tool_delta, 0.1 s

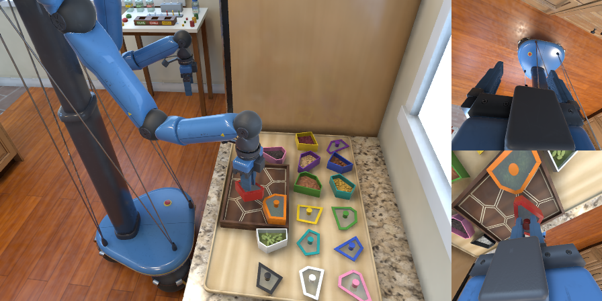R 29 757 687, 0 100 0, -52 0 -85, 16. L -209 795 1324, 0 100 0, 3 0 -100, 94. Base. Camera 882, -4 67 74, 100 5 0

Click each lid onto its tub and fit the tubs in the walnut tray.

R499499507501499499484 L500500500 B500500500
